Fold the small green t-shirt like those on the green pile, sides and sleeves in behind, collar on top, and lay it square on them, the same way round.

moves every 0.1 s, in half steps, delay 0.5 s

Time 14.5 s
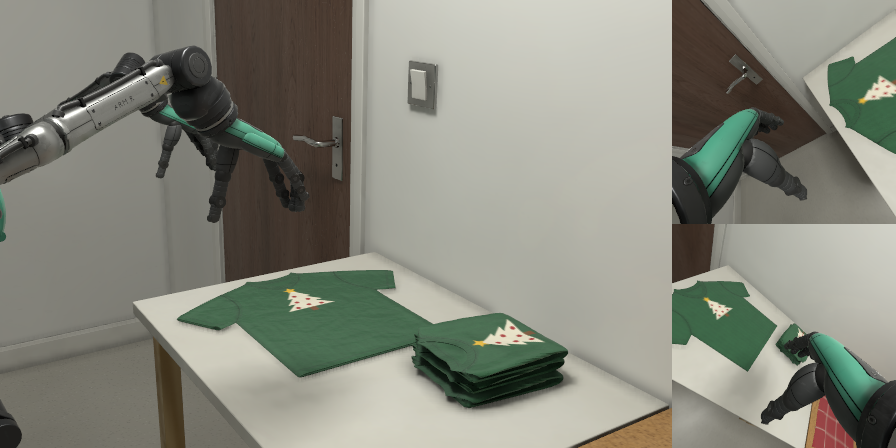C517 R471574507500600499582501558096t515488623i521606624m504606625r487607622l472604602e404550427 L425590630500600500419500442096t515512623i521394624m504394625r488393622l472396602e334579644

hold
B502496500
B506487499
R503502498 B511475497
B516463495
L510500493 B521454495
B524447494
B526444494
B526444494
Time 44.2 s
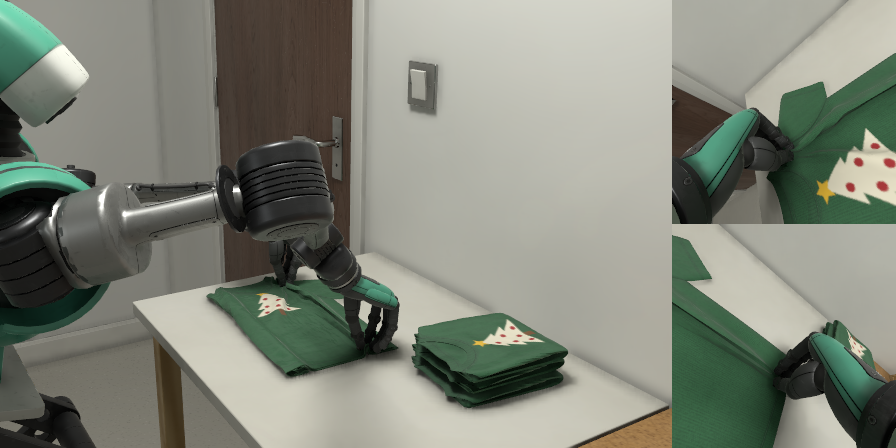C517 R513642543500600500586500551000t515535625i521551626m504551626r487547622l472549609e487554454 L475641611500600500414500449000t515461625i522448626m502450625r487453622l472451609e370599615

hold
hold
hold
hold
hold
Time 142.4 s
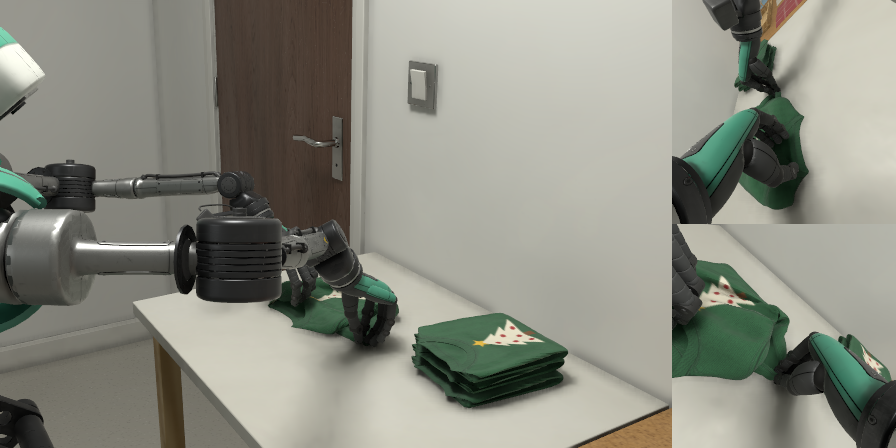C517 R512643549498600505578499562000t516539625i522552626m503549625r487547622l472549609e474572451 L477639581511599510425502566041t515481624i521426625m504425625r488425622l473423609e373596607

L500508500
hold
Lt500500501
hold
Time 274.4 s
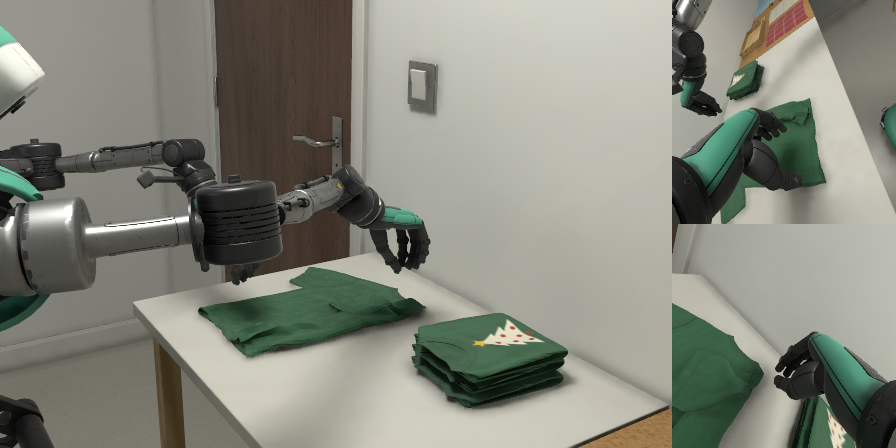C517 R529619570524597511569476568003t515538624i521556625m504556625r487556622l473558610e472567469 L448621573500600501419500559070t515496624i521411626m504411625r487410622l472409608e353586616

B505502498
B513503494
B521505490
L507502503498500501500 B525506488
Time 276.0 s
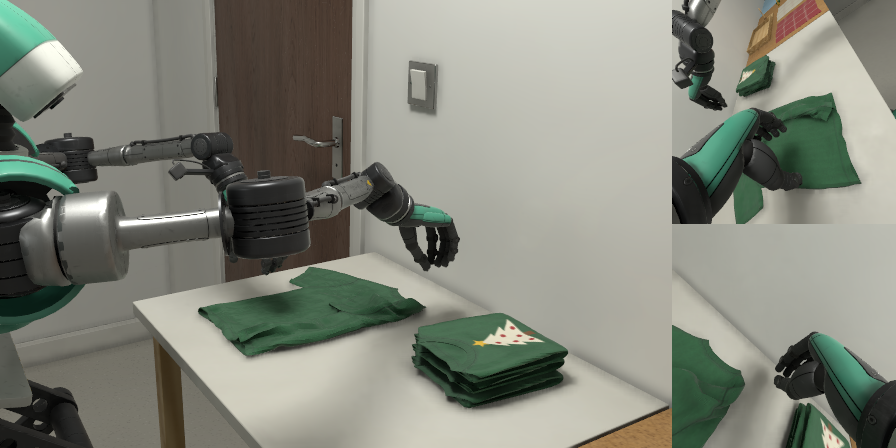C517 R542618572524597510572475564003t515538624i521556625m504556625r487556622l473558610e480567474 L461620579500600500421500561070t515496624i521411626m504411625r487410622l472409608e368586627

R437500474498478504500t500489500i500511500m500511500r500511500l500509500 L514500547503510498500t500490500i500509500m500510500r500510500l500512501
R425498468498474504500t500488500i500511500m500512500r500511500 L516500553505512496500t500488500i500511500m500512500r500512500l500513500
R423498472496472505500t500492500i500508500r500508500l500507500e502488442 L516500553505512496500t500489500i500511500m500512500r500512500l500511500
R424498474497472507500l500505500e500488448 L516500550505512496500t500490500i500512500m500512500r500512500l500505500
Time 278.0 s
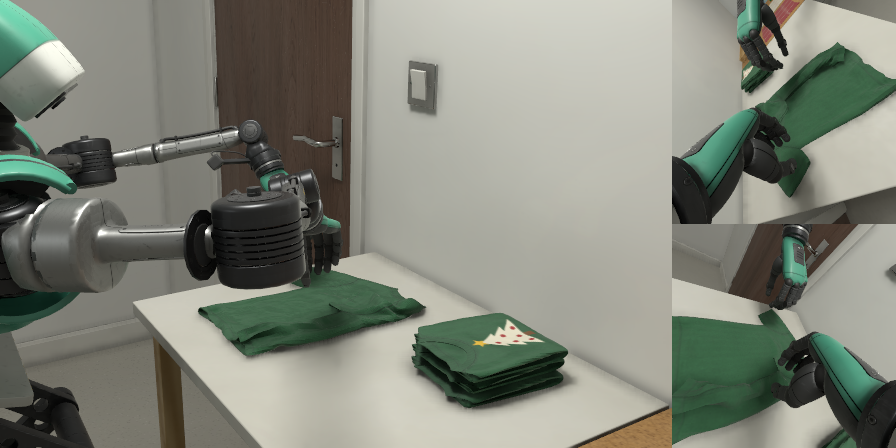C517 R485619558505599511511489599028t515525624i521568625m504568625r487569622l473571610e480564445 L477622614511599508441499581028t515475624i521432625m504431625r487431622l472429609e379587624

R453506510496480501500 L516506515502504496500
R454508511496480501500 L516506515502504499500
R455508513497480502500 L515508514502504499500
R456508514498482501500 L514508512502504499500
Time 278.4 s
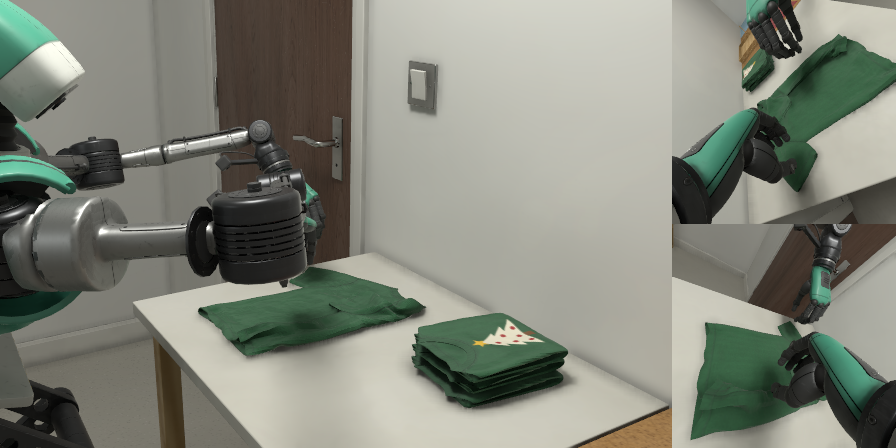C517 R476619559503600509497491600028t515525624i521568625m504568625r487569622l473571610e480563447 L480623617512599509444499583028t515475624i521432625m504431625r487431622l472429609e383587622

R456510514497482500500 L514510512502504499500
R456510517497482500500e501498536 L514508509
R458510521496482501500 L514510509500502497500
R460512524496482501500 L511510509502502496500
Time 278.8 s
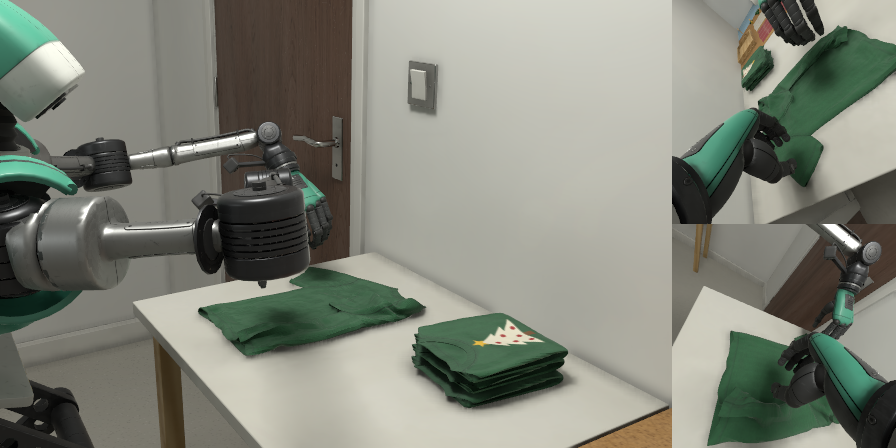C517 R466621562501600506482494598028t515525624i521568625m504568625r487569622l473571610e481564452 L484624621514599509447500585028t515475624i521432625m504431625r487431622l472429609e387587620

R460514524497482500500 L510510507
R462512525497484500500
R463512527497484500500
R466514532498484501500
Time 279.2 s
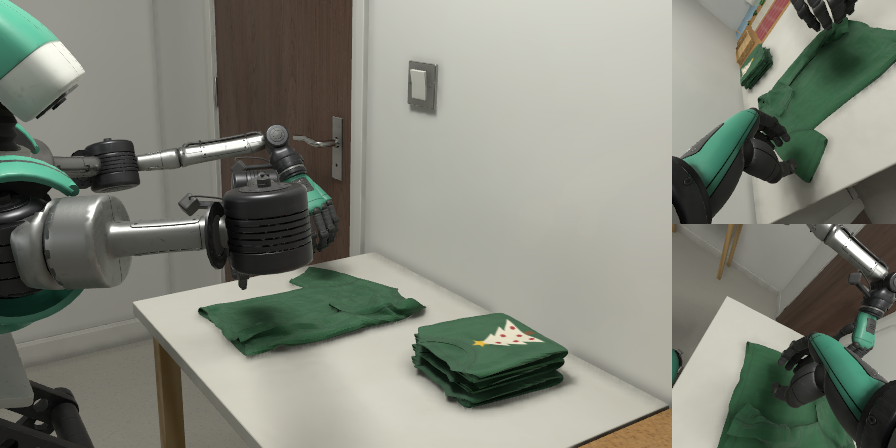C517 R457623565501600504469497595028t515525624i521568625m504568625r487569622l473571610e482565459 L487626623515598509449500586028t515475624i521432625m504431625r487431622l472429609e392586617

R470512529500486500500 L498500501
R481508518500492500500
Re497494512
hold
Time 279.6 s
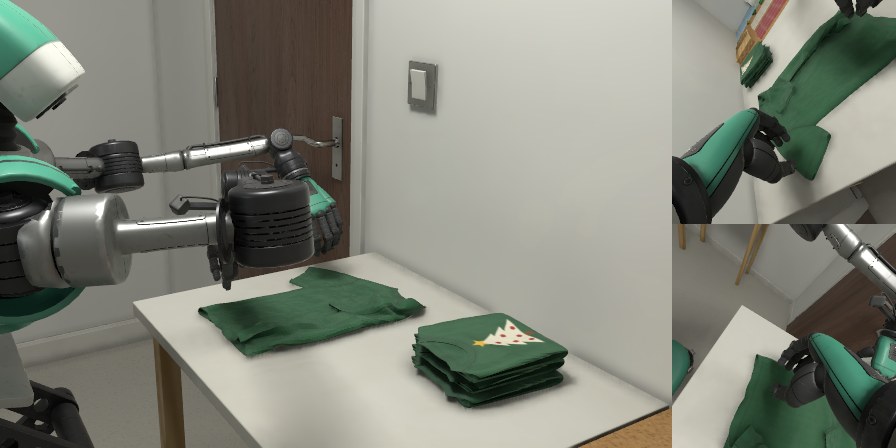C517 R448626572500600501456499590028t515525624i521568625m504568625r487569622l473571610e481567469 L488628624517598510449500586028t515475624i521432625m504431625r487431622l472429609e393587617

hold
hold
hold
hold
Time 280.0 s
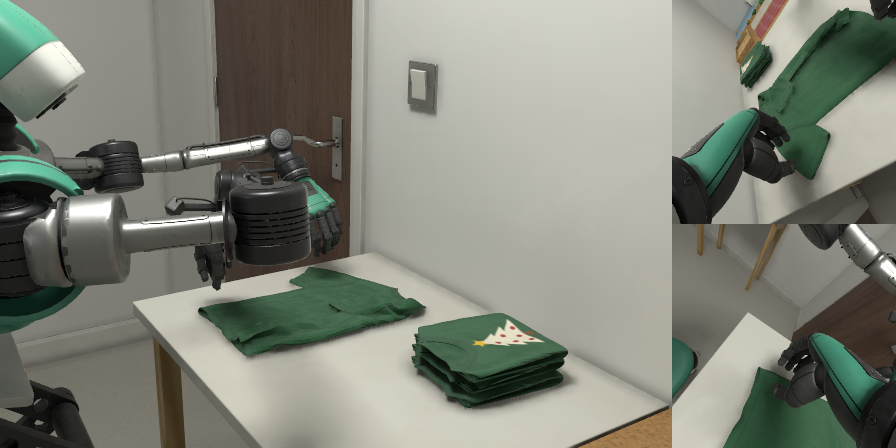C517 R444628575500600500451500587028t515525624i521568625m504569625r487569622l473571610e480568475 L488628624517598510449500586028t515475624i521432625m504431625r487431622l472429609e393587617

R502498499
hold
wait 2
R502512499 L502510499
R502522496 L503522500
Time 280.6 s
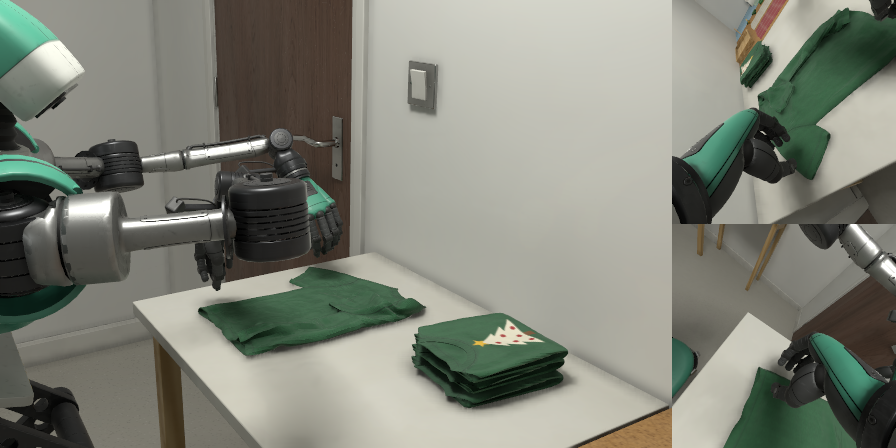C517 R444628575500600501452499587028t515525624i521568625m504569625r487569622l473571610e480568475 L488628624517598510449500586028t515475624i521432625m504431625r487431622l472429609e393586617

R502528496 L503528500500500503500
R502526496 L502524499
R502524496 L503522498
R503522498 L502520499
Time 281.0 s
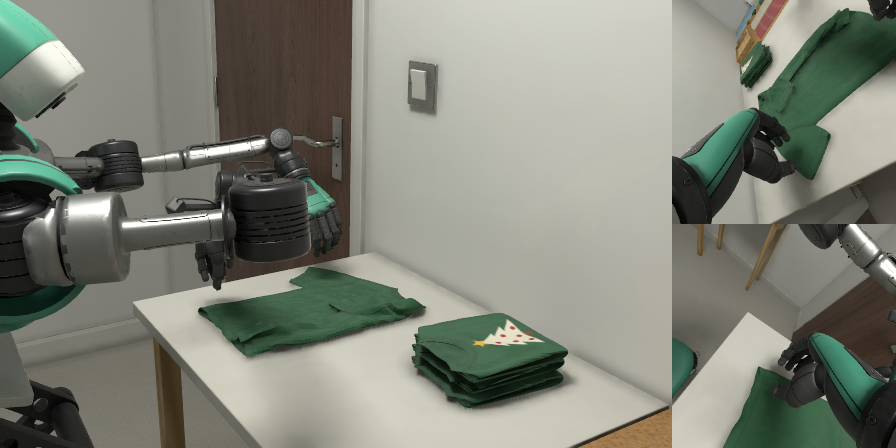C517 R445629575500600501452499587028t515525624i521568625m504569625r487569622l473571610e480568474 L488629624517598510449500586028t515475624i521432625m504431625r487431622l472429609e393587616

R502520499 L502518499498500501500
R500518497 L502518499
R500516497 L502516499
R500516500 L500514500
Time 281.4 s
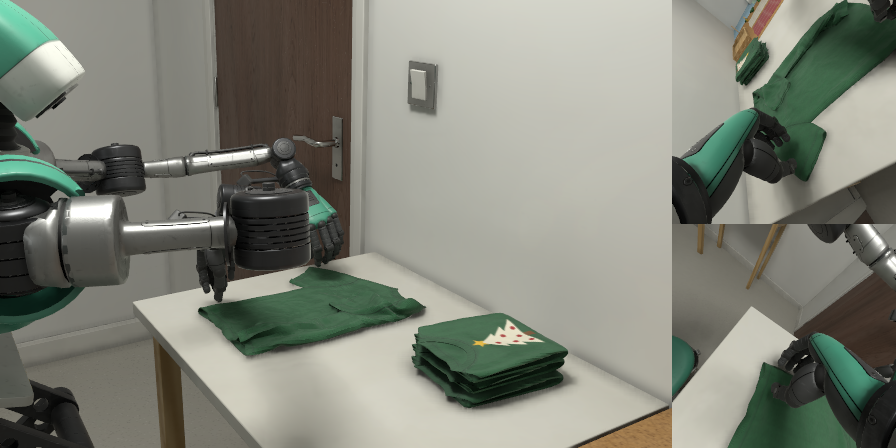C517 R445635574500600501452499587028t515525624i521568625m504569625r487569622l473571610e481571474 L489635624515598510449499586028t515475624i521432625m504431625r487431622l472429609e394589615

R500514500 L500512500
R500512500 L500512500
R500510500 L500510500
R500508500 L500508500
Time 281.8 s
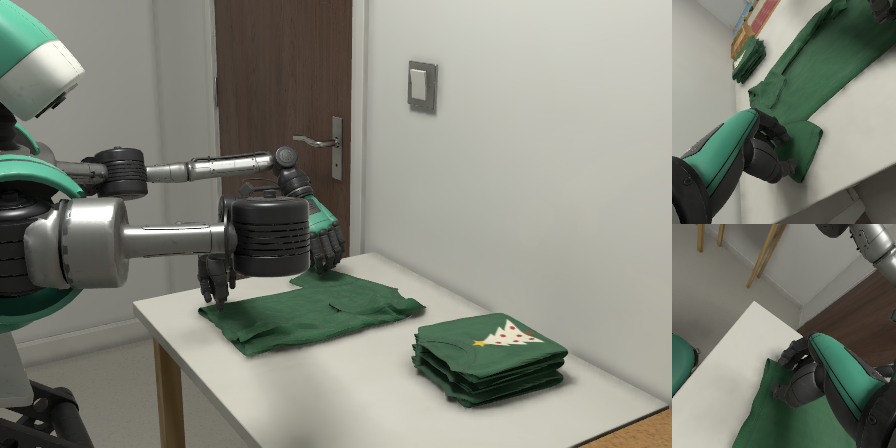C517 R446639574500600501452499587028t515525624i521568625m504569625r487569622l473571610e480573474 L489638624515598509449499586028t515475624i521432625m504431625r487431622l472429609e396590614

R500506500 L497508500
R500506500 L497510500
hold
R500504500
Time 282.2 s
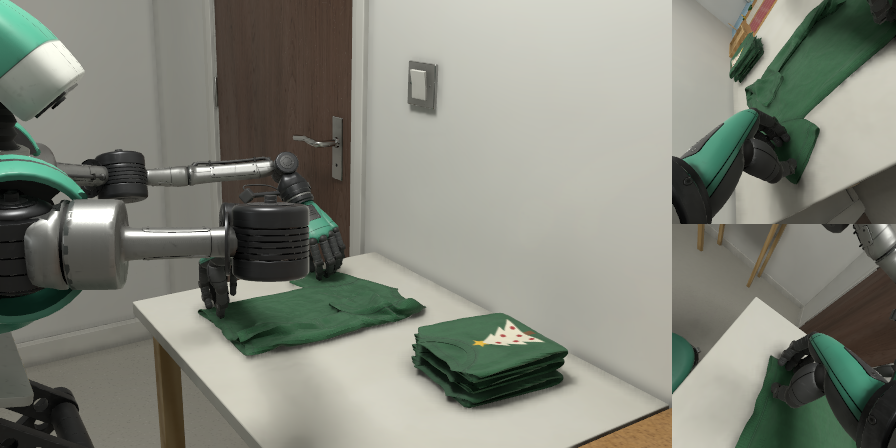C517 R446642574500600501452499587028t515525624i521568625m504569625r487569622l473571610e480575474 L490641624515598509449500586028t515475624i521432625m504431625r487431622l472429609e396591613

Li500499501
hold
Rt500503500i500499500m500498500r500497500l500498500 Lt500497500i500501501m500503500r500503500l500503500
R502504499t500505500i500496500m500496500r500494500l500495500 L500508500t500495500i500504500m500505500r500505500l500505500
R502504496 L502508499t500495500i500505500m500505500r500506500l500505500
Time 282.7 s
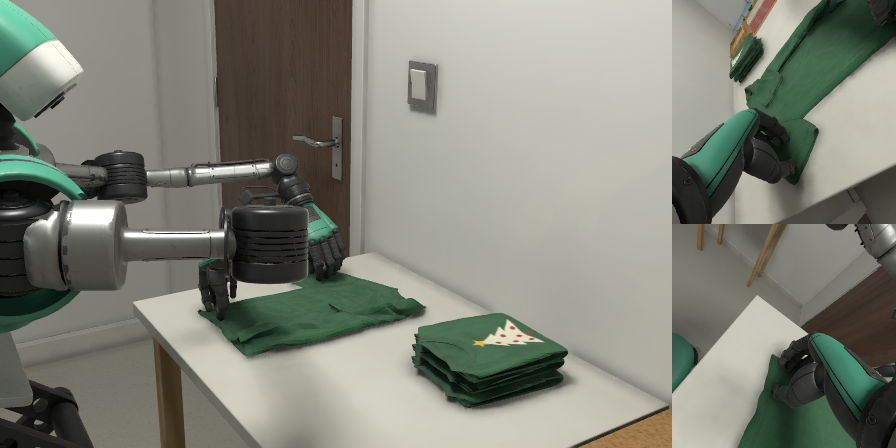C517 R446642574500600501452499588028t515525624i521568625m504568625r487569622l473571610e480575474 L489641624515598509449500586028t515475624i521433625m504431625r487431622l472429609e396591613

R504504495t500504500i500496500m500496500r500494500l500494500 L502508499t500495500i501505500m500505500r500506500l500506500e501496502
R504504495t500504500i500496500m500496500r500494500l500494500e500494497 L500508497t500495500i501505500m500505500r500506500l500506500
R502504496i500496500m500496500r500494500l500494500 L500508497t500495500i500505500m500505500r500506500l500506500
R502504496t500503500i500496500m500496500r500494500l500494500 Lt500495500i500504500m500505500r500506500l500506500
Rt500504500i500496500m500496500r500494500l500494500 L500508500t500495500i500504500m500505500r500506500l501506500
R502504496i500496500m500496500r500494500l500494500 L500506500t501495500i500504500m500505500r500506500l501506500
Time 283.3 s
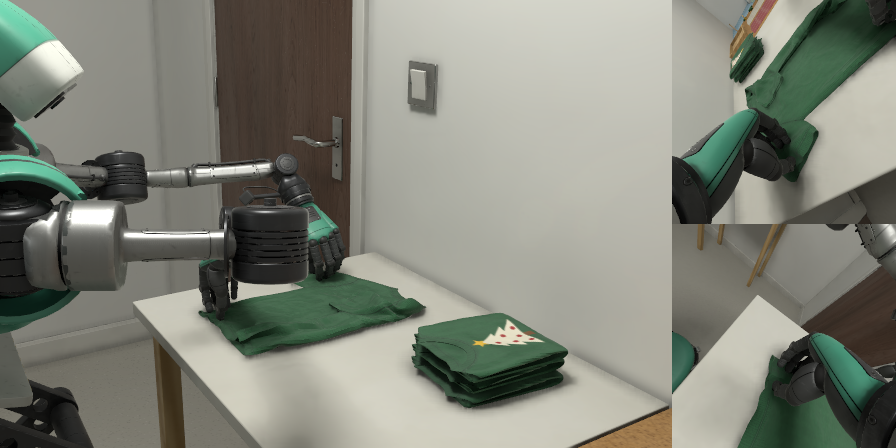C517 R446642573500600501452499588019t515530624i521564625m504564625r487562622l472564610e480575474 L490641623515598509449500586016t515469624i521438625m504438625r487439622l472436609e396591613

Rt500504500i500496500m500496500r500494499l500494499 L500506500t501495500i500504500m500506500r500506500l500506500
Rt500504500i500496500m500496500r500494499l500494499 L500506500t500494500i500504501m500506500r500506500l500506500
R502504499t500504500i500495500m500496500l500495500 Lt500494500i500505500m500506500
R502504499t500505500i500495500m500496500 Lt500492499i500506499m500506499
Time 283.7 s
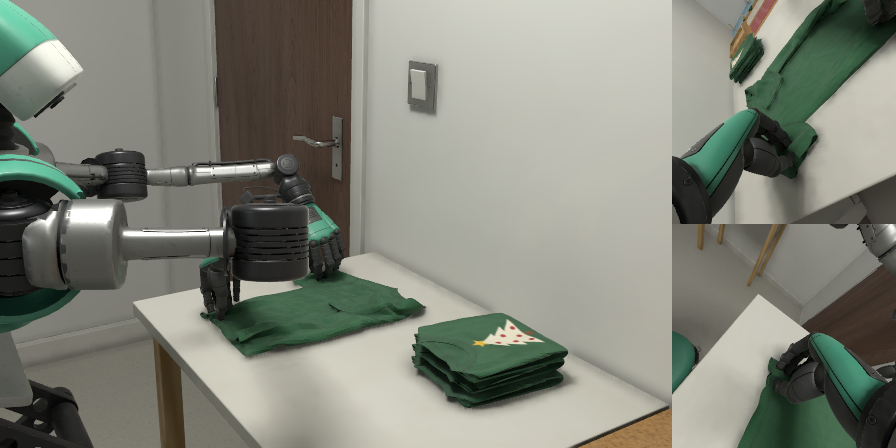C517 R446642572500600501452499588011t515533624i521560625m504559625r487555622l472558610e481574473 L490641622515598509449500586006t514464625i521443625m504443626r487445622l472443610e396590613

Rt500505500i500495500m500496500 Lt500493499i500503499m500502499
Rt501506500i500494499m500495500 Lt502482493i499511496m501505497
Rt501502499i500493498m500494499 Lt503468486i498518493m501508496
Rt501504499i499495499m500496500 Lt505459478i498523489m501511494
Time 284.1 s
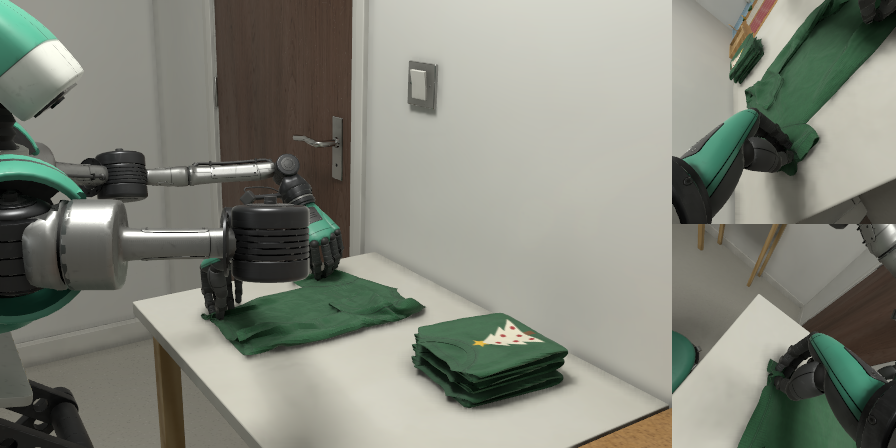C517 R447642572500600501452499588003t515537624i521555626m504555625r487548621l472550609e481574473 L490641622515598509449500586000t515462626i521447626m504449626r487452622l472450610e396590613

Rt502518494i498490496m501496497 Lt505460479
Rt503531487i498484493m501493495 Lt504460480i495521490
Rt505540480i498479490m501490494
hold
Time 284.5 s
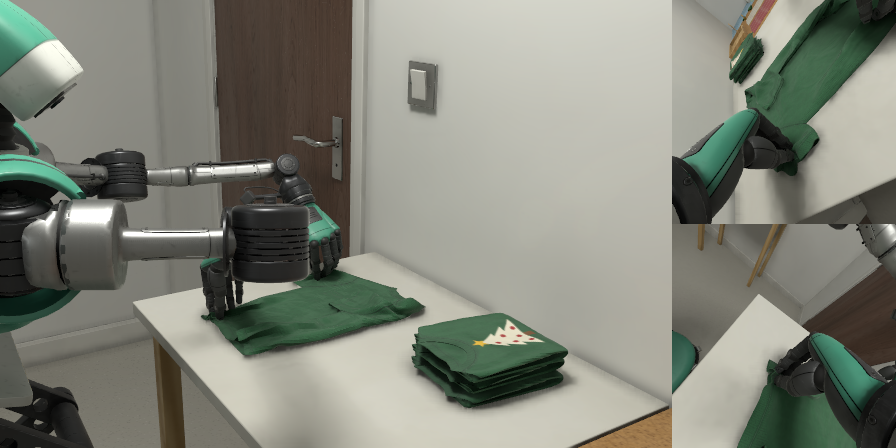C517 R447642572500600501452499588000t515538626i522553626m504552626r487547621l472549610e481574473 L490641622515598509449500586000t515461626i522449626m504452625r487453622l472451610e396590613

Ri494481491
hold
Ri498479490
hold
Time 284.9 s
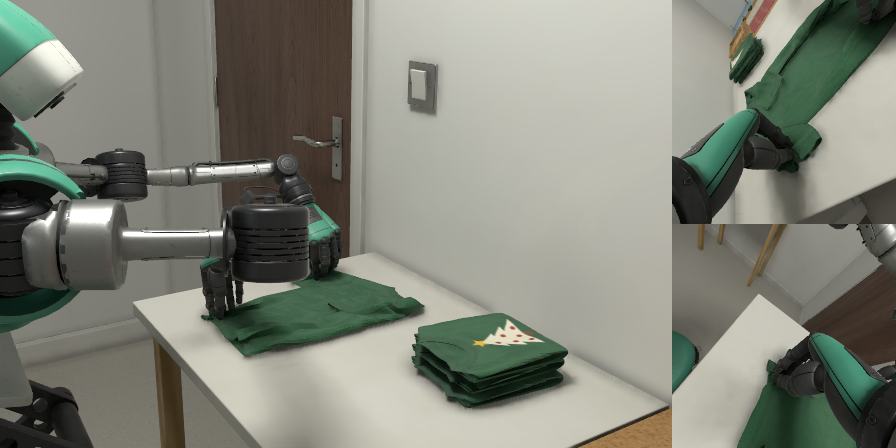C517 R447642572500600501452499588000t514541625i524551626m503551625r487547621l472549610e481574473 L490641622515598509449500586000t517459626i523448626m508452625r487453622l472451610e396590613

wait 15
R502500499 L500500500
R502496499503498500500 L502490499
R502494499504500502500 L502480499
R500492497504500502500 L502474496
R500490497504500502500 L503474493
R500492497505500504500 L504476492
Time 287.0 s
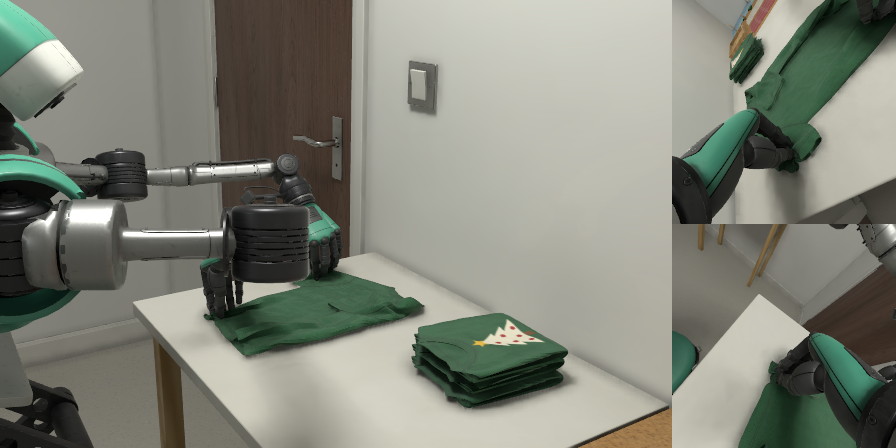C517 R447642572500600501452499587000t513541625i521552626m503551625r487547621l472549610e481574472 L490641622515598509449500586000t517459626i523448626m508452625r487453622l472451610e396590613

R500494497505500504500 L506474491
R502494496505500504500 L508472487
R502494496507500503500 L510470483503500500500
R502496496508500504500 L510472480504500502500
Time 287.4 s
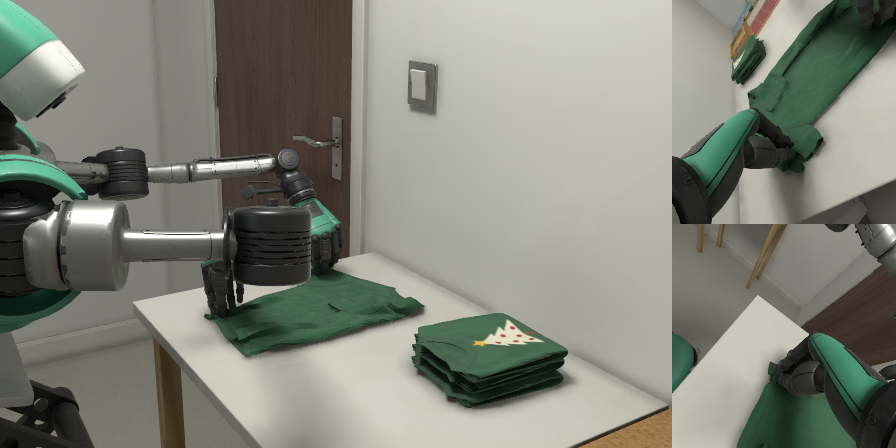C517 R447641571499600504451496587000t512541625i521552626m503551626r487547621l472549610e481575470 L491636621515598509449499586000t516458625i523448626m507453625r487453622l472451610e396589614

R502496496508500504500 L512474479504500502500
R502496496506500505500 L514478478504500502500
R502496496505500504500 L514482478
R502498496507500503500 L514484478504498502500
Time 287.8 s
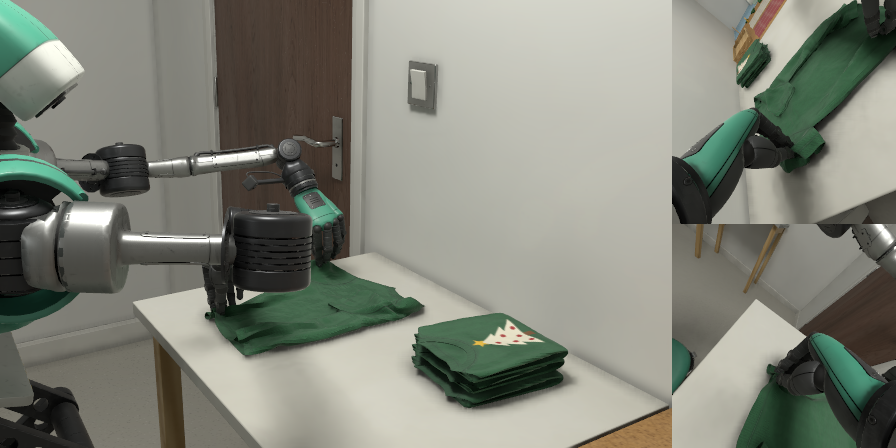C517 R447639571496600508451491587000t512541625i521552626m503551626r487547621l472549610e481576467 L493630618515598510449499586000t516458625i523448626m508453625r487453622l472451610e397587613

R501498494507500503500 L512486476
R501498494505500504500 L513488473506500501500
R502498496505500504500 L514490475506500501500
R502498496507500503500 L514490475506498501500
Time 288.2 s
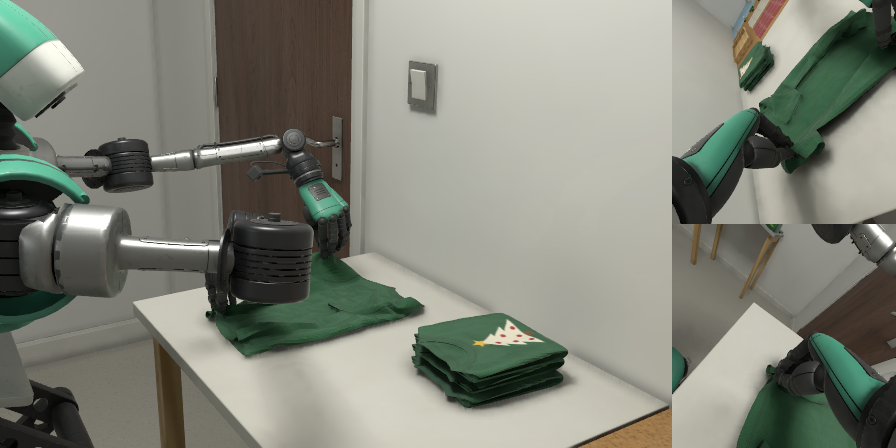C517 R448639570493599513452486586000t512541625i521552626m503551626r487547621l472549610e481578464 L495626615513598513449496586000t516458625i523448626m508453625r487453622l472451610e400584612

R502498496507500503500 L514494475e511488495
R502498496506500505500 L514496475504500502500
R502498496506500505500 L514500475504500502500
R504498495507500503500 L514502472504500502500
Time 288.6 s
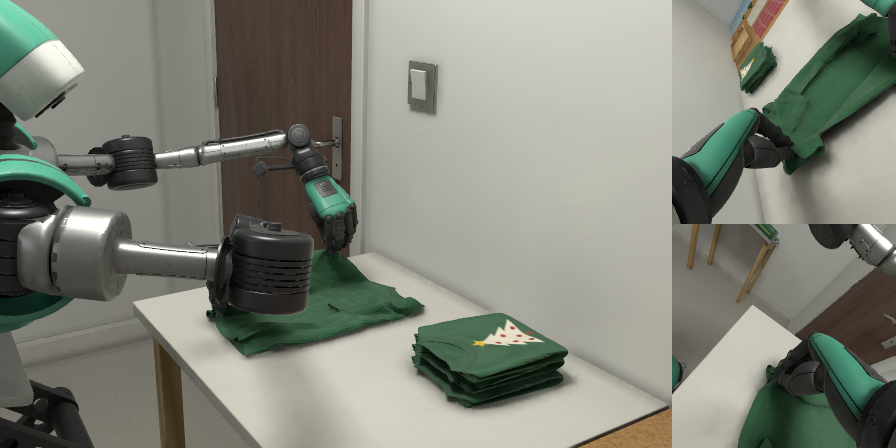C517 R448638570491598517452480586000t512541625i521552626m503551626r487547621l472549610e481580461 L498623609512598516449492585000t516457625i523448626m508452625r487453622l472451610e402583610

R503498493507500503500 L513508473504498502500
R501500494506500505500 L514510475504498502500
R502500496506500505500 L514512475504500502500
R504500495507500503500 L514510478504500502500
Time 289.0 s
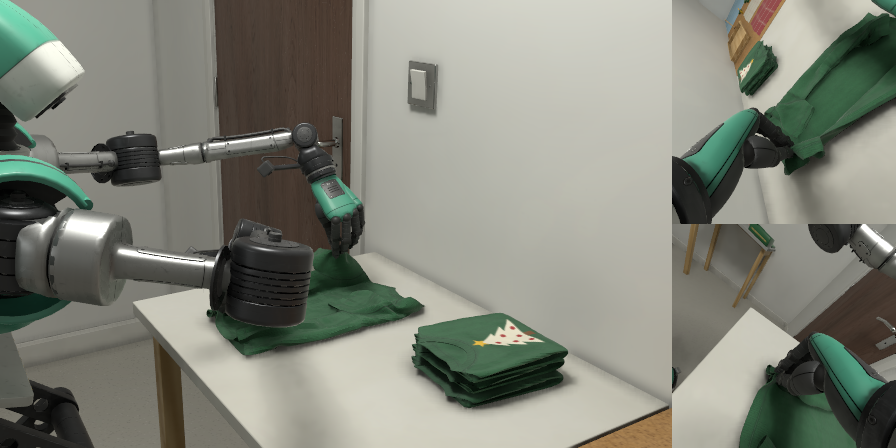C517 R448638569488597522453475584000t512541625i521552626m503551626r487547621l472549610e481583458 L502622604511598519448489585000t516457625i523447626m508452626r487453622l472451610e405581608

R504500495507500503500 L510510480
R501500494505500504500 L509510481503500500500
R501500494505500504500 L507512485503500500500
R502500496507500503500 L507512485503498500500
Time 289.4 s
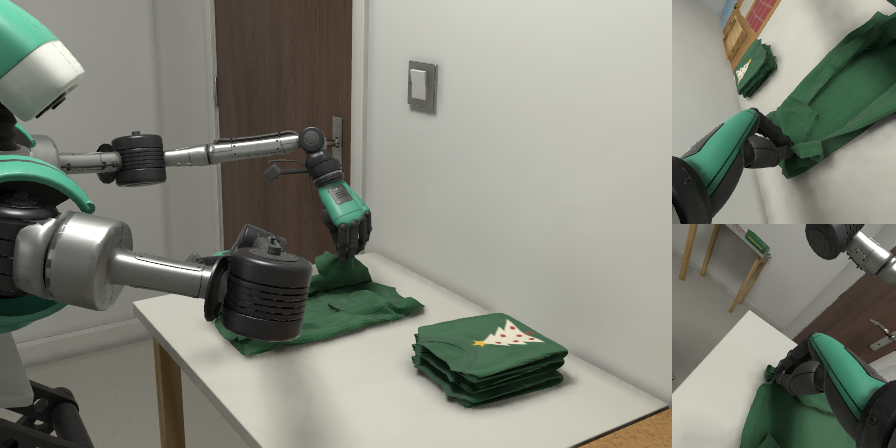C517 R449638568486595526454470583000t512541625i521552626m503551626r487547621l472549610e480585454 L504624599509597522448486584000t516456625i523447626m508452626r487453622l472451610e408581604

R502502496505500504500 L507512485503498500500
R502500496505500504500 L506512488503500500500
R502500496504500502500 L506514491
R502500496504500502500 L504512492501500502500
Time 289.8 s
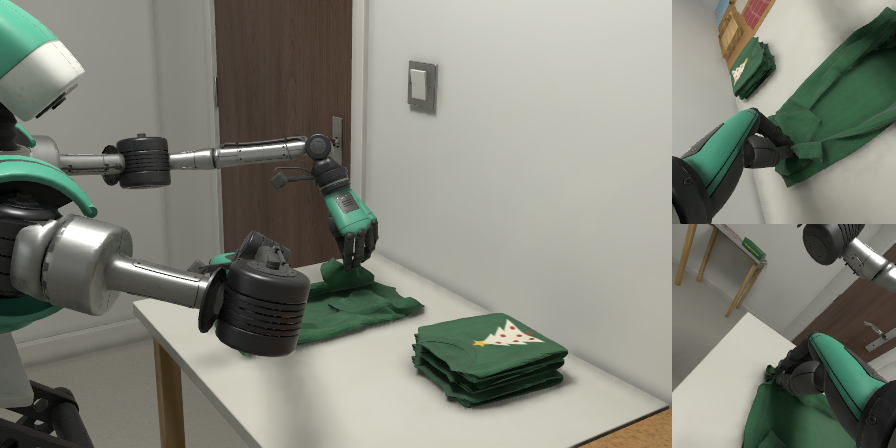C517 R449638567483593531455464582000t512541625i521552626m503551626r487547621l472549610e480588451 L507627595508597524448483584000t516456625i523447626m508452626r487453622l472451610e411581602

L502506496
hold
hold
hold
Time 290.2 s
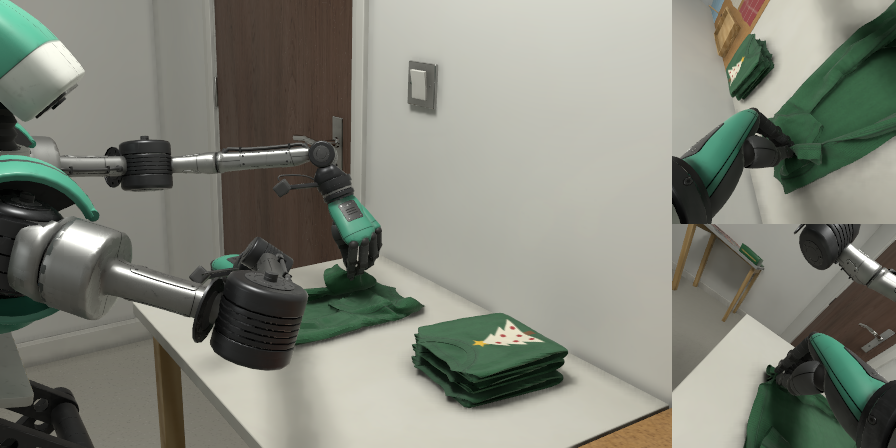C517 R450638566481592535455460580000t512541625i521552626m503551626r487547621l472549610e479590449 L508630592507596526447481583000t516456625i523447626m508452626r487453622l472451610e412582600

R499500498
L499500498
hold
hold
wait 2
